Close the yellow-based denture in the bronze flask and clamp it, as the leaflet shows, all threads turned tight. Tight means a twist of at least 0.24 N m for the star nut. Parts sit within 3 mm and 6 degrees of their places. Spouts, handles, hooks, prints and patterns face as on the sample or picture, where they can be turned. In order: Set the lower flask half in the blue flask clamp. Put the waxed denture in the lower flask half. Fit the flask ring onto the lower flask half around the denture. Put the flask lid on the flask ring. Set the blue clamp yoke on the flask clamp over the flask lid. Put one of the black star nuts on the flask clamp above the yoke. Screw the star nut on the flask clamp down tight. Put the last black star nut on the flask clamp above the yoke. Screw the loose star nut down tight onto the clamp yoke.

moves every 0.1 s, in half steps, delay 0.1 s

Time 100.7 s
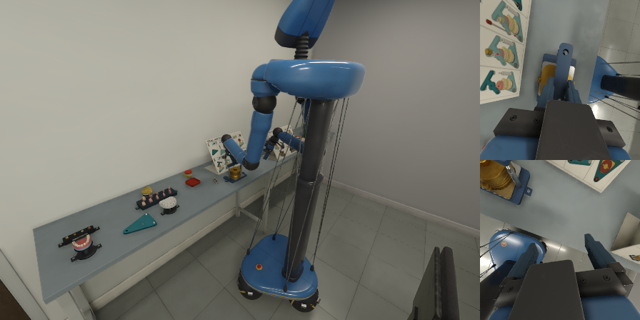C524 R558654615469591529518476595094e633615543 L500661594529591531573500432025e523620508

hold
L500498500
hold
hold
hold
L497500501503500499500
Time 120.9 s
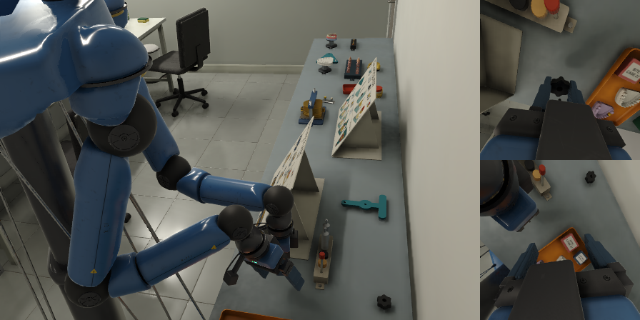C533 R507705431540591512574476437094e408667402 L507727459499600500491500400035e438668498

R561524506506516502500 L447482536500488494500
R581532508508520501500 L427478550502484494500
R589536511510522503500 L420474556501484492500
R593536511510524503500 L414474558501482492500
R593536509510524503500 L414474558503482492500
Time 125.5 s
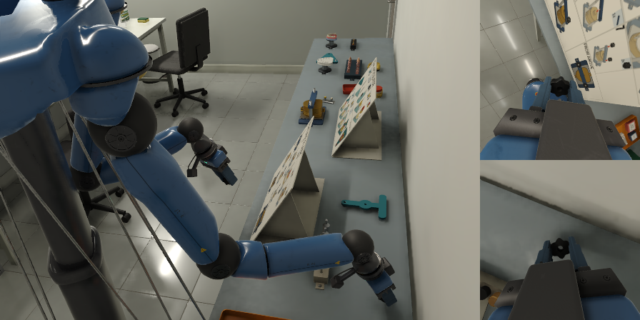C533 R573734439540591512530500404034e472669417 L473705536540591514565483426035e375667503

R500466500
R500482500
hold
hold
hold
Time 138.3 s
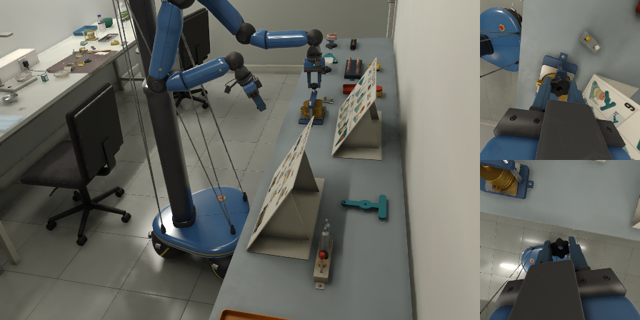C533 R504705663542591500510495401034e401667663 L567715727500600500599500487035e491652752

L500514500
L500514500
hold
hold
hold
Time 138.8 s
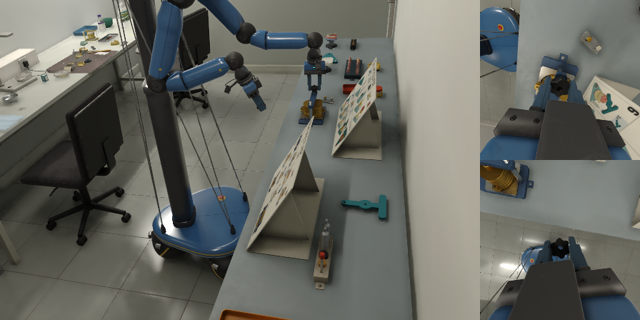C533 R504705663542591500510495401034e401667663 L567718727500600500599500487035e491652752

L499504498500542500504
L499504498500586500500
L497504499500600500500
L497504499500602500500
L497504499500602500500
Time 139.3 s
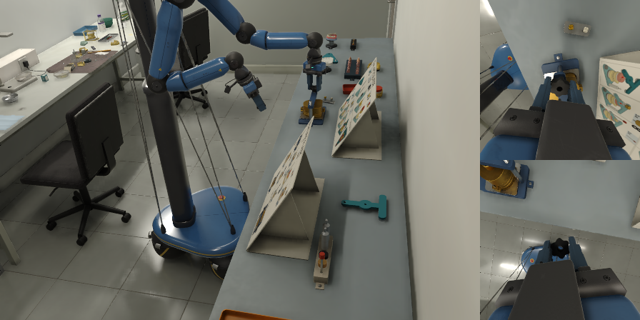C533 R504705663542591500510495401034e401667663 L567718727500600500575500434035e491652752

L497504499500602500500
L497504499500602500500
L497504499500604500500
L497504499500604500500
L497504499500602500500
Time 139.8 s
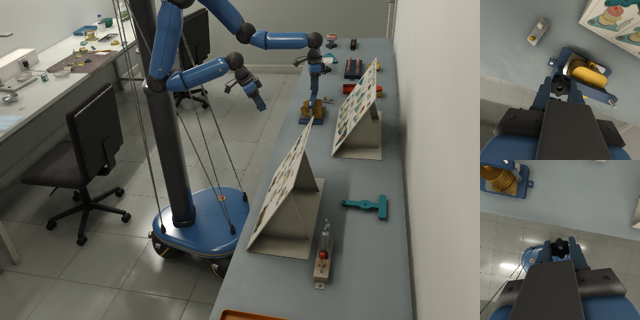C533 R504705663542591500510495401034e401667663 L567718727500600500488500401035e491652752

L498504501500602500500
L498504501500602500500
L498504501500602500500
L498504501500604500500
L498504501500604500500
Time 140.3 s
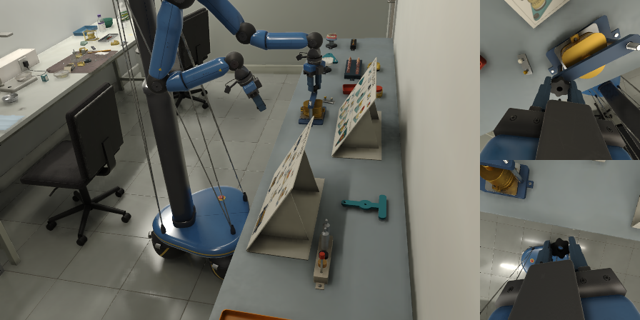C533 R504705663542591500510495401034e401667663 L567718727500600500412500453035e491652752

L498504501500602500500
L498504501502602499500
L498504501502602499500
L498504501500602500500
L498504501500602500500
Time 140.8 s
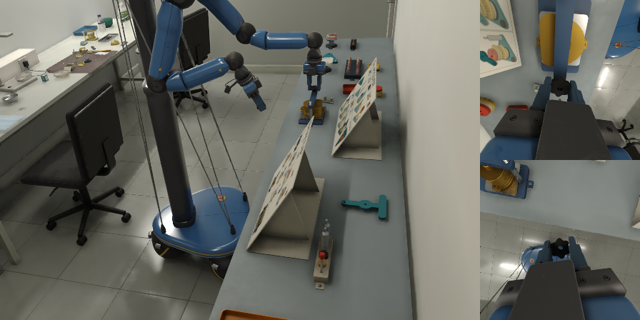C533 R504705663542591500510495401034e401667663 L567718727500600500411500546035e491652752

L500504500500602500500
L500504500500604500500
L500504500500604500500
L500504500500596500500
L500504500500560500500
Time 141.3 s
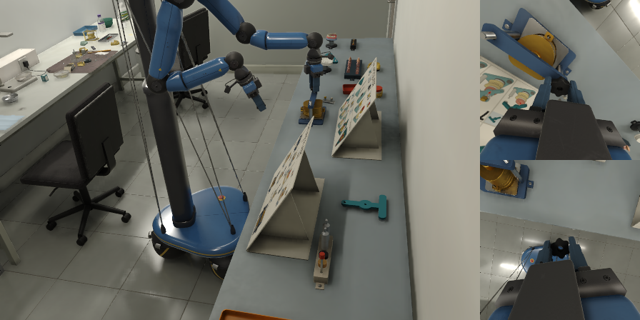C533 R504705663542591500510495401034e401667663 L567718727500600500486500599035e491652752

hold
hold
hold
L500504500500500500510
hold
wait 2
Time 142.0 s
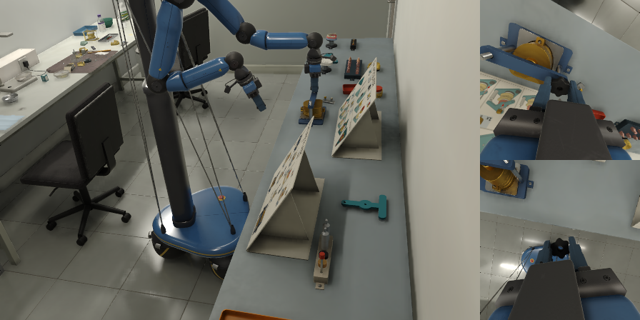C533 R504705663542591500510495401034e401667663 L567719727500600500503500600040e491652752

L500500500
hold
L498498501500476500500
L498498501500434500500
L500498500500404500500
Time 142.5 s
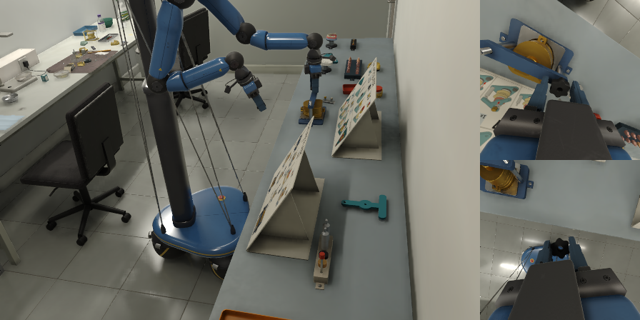C533 R504705663542591500510495401034e401667663 L567719727500600500489500599045e491652752

L500500500500396500500
L499500498500396500500
L499500498500394500500
L500498500500394500500
L500498500500394500500
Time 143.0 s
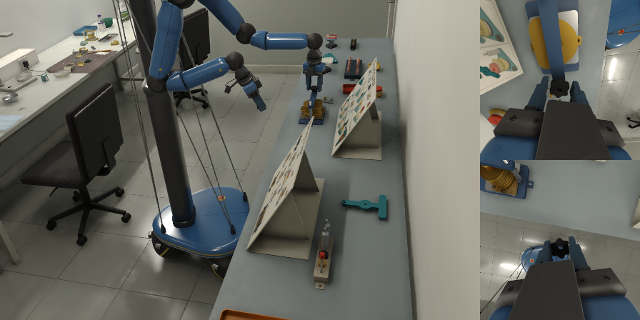C533 R504705663542591500510495401034e401667663 L567719727500600500411500546045e491652752

L500498500500394500500
L500500500500394500500
L500500500500394500500
L500498500500394500500
L500498500500394500500
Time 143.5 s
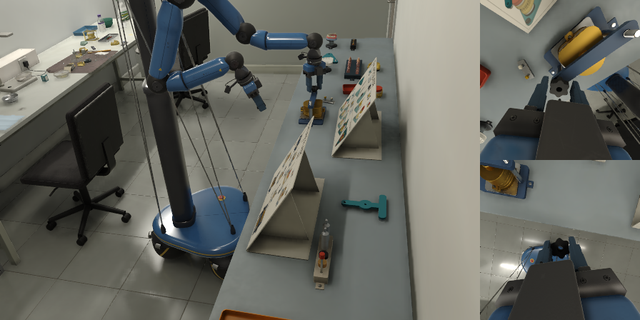C533 R504705663542591500510495401034e401667663 L567719727500600500414500449045e491652752

L500498500500394500500
L500500500500394500500
L500500500500394500500
L500500500500394500500
L500498500500394500500
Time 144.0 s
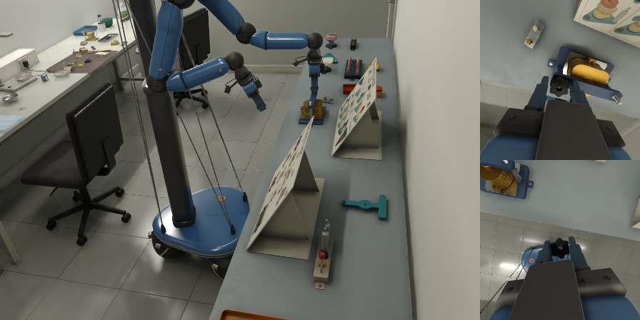C533 R504705663542591500510495401034e401667663 L567719727500600500487500401045e491652752

L498498501500394500500
L498498501500396500500
L500500500500394500500
L500500500499394498500
L499498498499394498500
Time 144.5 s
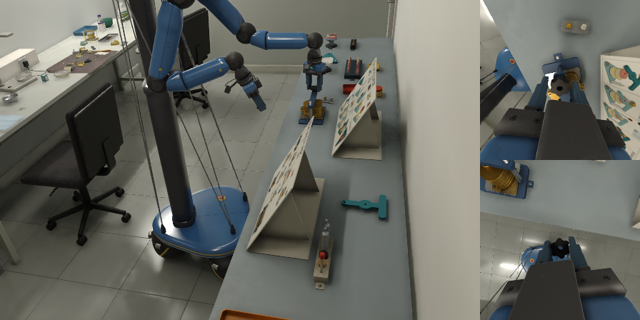C533 R504705663542591500510495401034e401667663 L567718727500600500577500436045e492652752

L499498498500394500500
L500500500500394500500
L500500500500394500500
L500498500500418500500
L500498500500462500500
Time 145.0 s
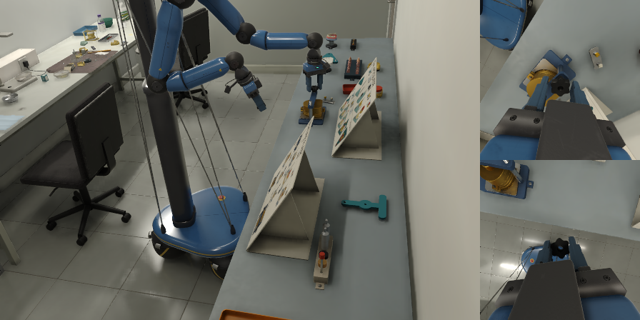C533 R504705663542591500510495401034e401667663 L567718727500600500592500538045e491652752

hold
hold
L500500500500500500484
hold
hold
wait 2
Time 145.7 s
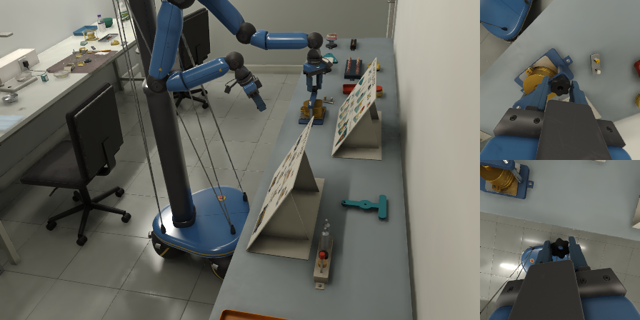C533 R504705663542591500510495401034e401667663 L567718727500600500588500547036e491652752

hold
L497500499500500500493
L497500499500500500504
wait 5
L497500499500546500500
L497500499500590500500
L497500499500604500500
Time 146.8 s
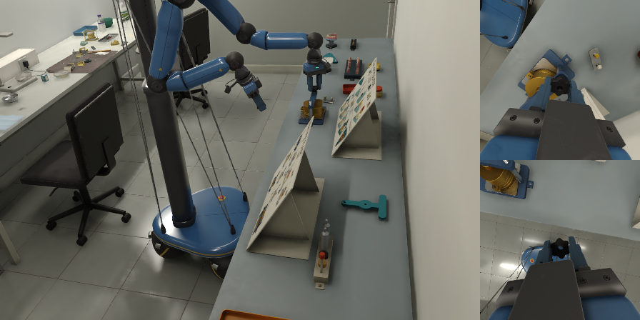C533 R504705663542591500510495401034e401667663 L567718727500600500597500525035e491652752

L497500499500606500500
L498500501500608500500
L498500501500608500500
L500500500501606502500
L499500498501606502500
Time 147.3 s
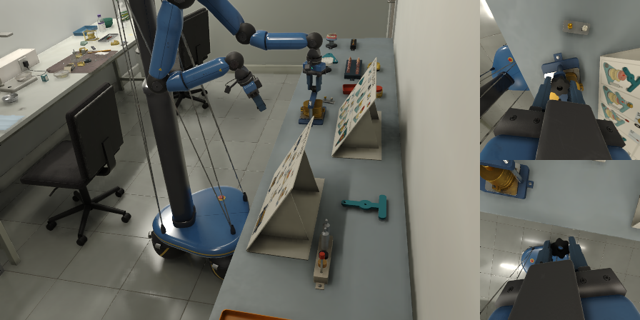C533 R504705663542591500510495401034e401667663 L567718727500600500573500432035e491652752

L499500498500606500500
L499500498500606500500
L499500498500606500500
L501500497500606500500
L501500497500606500500
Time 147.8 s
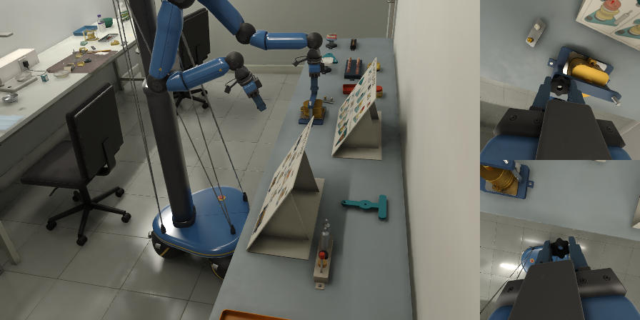C533 R504705663542591500510495401034e401667663 L567718727500600500481500402035e491652752

L501500497500606500500
L501500497500606500500
L500500496500606500500
L500500496500606500500
L499500496500606500500
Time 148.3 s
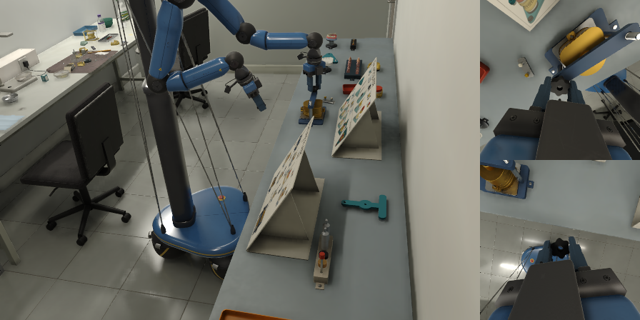C533 R504705663542591500510495401034e401667663 L567718728500600500411500454035e491652752

L499500496500606500500
L498500494500606500500
L498500494500606500500
L498500494500608500500
L498500494500608500500
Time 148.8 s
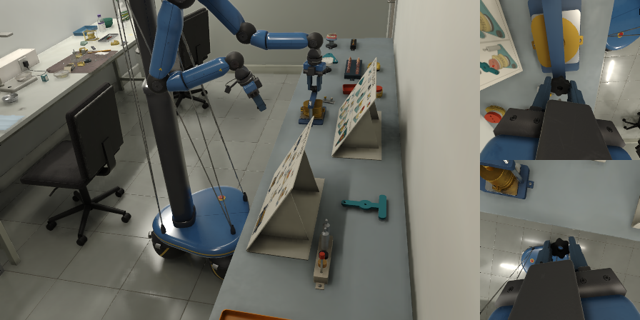C533 R504705663542591500510495401034e401667663 L567719728500600500419500559035e492652752

L496500495500606500500
L496500495500606500500
L497500497500598500510
L497500497500562500500
L497500497500522500500
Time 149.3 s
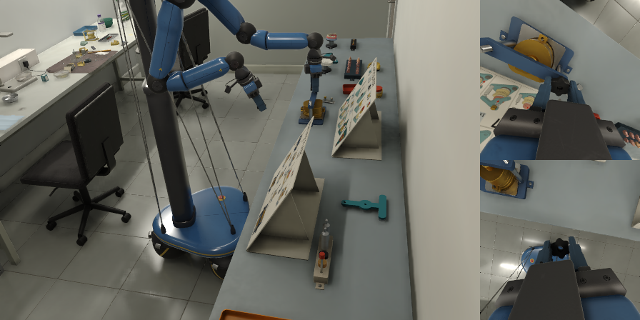C533 R504705663542591500510495401034e401667663 L567719727500600500500500600035e491652752

hold
hold
L500498500
hold
hold
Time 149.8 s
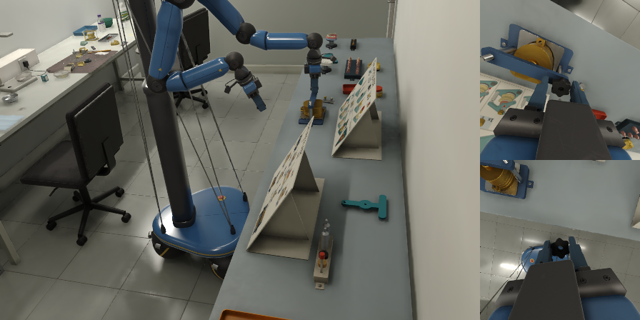C533 R504705663542591500510495401034e401667663 L567719727500600500505500600045e491652752

hold
hold
L500500500500456500500
L500500500500410500500
L500498500500396500500
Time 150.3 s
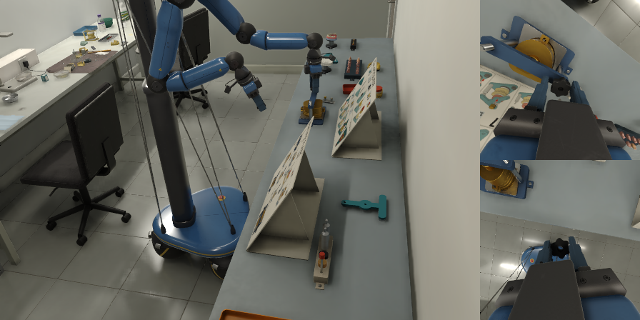C533 R504705663542591500510495401034e401667663 L567719727500600500481500598045e491652752

L500498500500394500500
L500500500500394500500
L498500501500394500500
L498500501500394500500
L500500500500394500500
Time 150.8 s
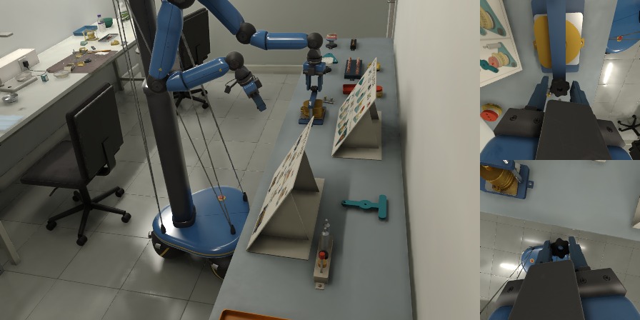C533 R504705663542591500510495401034e401667663 L567719727500600500407500537045e491652752

L500498500500394500500
L500498500500394500500
L500500500500394500500
L500500500500394500500
L500500500500394500500
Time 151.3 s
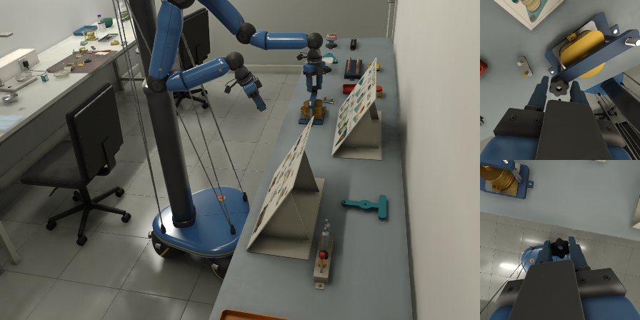C533 R504705663542591500510495401034e401667663 L567719727500600500419500441045e491652752

L500500500500394500500
L500498500500394500500
L498498501500394500500
L498500501500394500500
L500500500500396500500
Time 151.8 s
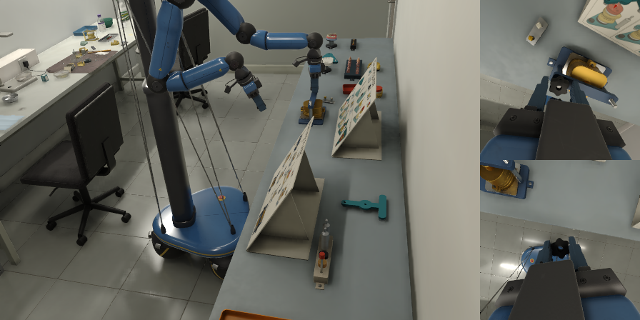C533 R504705663542591500510495401034e401667663 L567719727500600500507500400045e491652752

L500500500500396500500
L500500500500394500500
L500500500500394500500
L500498500500394500500
L500498500500394500500
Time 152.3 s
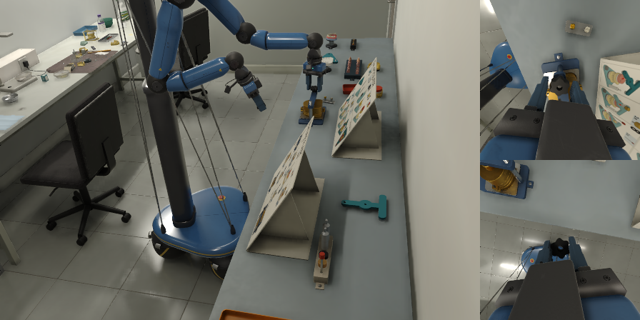C533 R504705663542591500510495401034e401667663 L567719727500600500588500452045e492652752

L500500500499394498500
L500500500499394498500
L498500501500402500500
L500498500500440500500
L500500500500478500500
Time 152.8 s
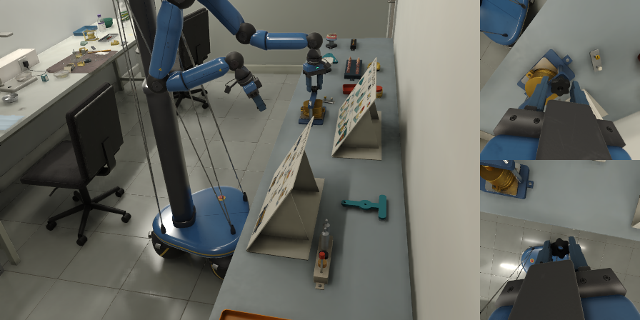C533 R504705663542591500510495401034e401667663 L567719727500600500593500537045e491652752

hold
L500500500500500500484
hold
hold
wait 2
L497498499
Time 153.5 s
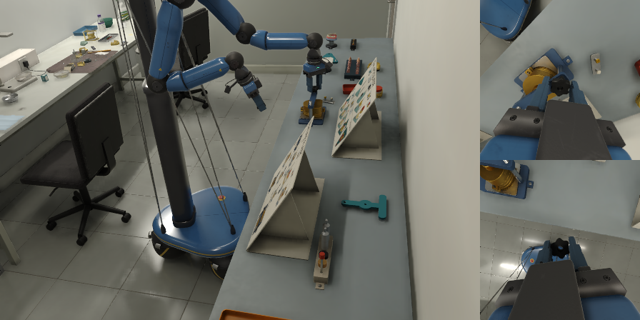C533 R504705663542591500510495401034e401667663 L567719727500600500589500546035e491652752

hold
L497498499500500500493
L497498499500500500504
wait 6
L497498499501546502500
L497498499501590502500
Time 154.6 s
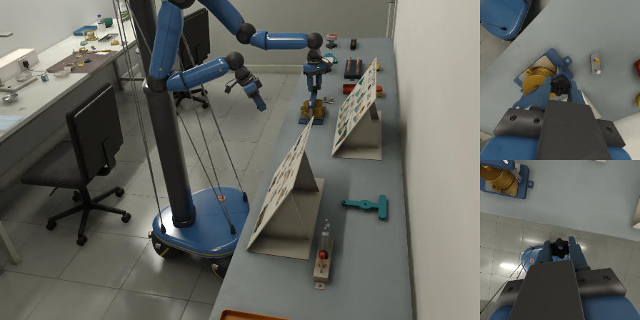C533 R504705663542591500510495401034e401667663 L567719727500600500591500542035e491652752

L497498499500606500500
L497498499500606500500
L497498499500606500500
L497498499500606500500
L499498498500606500500
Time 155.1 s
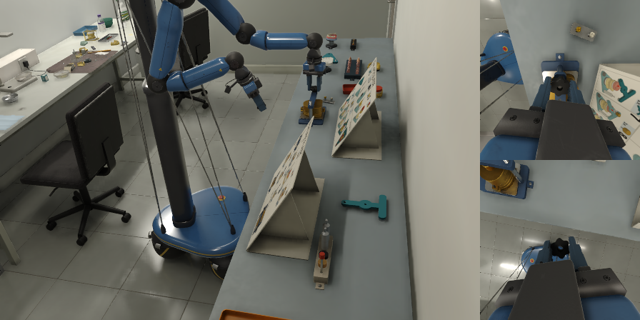C533 R504705663542591500510495401034e401667663 L567719727500600500585500447035e491652752

L499498498500606500500
L499498498500606500500
L499498498500606500500
L499498498500606500500
L499498498500606500500
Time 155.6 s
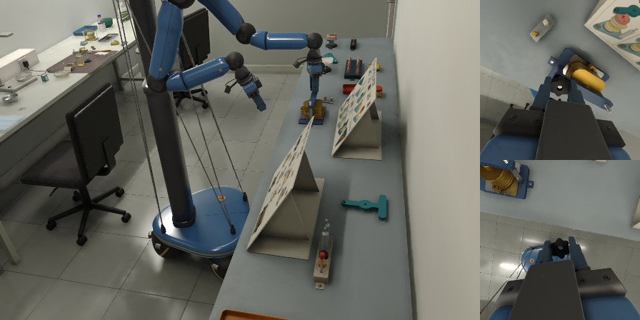C533 R504705663542591500510495401034e401667663 L567719727500600500501500400035e491652752

L499498498500606500500
L501498497500606500500
L500498496500606500500
L500498496500606500500
L499498496500606500500
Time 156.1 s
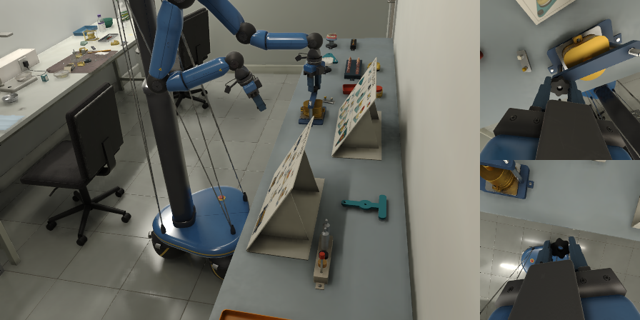C533 R504705664542591500510495401034e401667663 L567719727500600500416500446035e491652752

L499498496500606500500
L499498496500606500500
L499498496500606500500
L499498496500606500500
L499498496500606500500
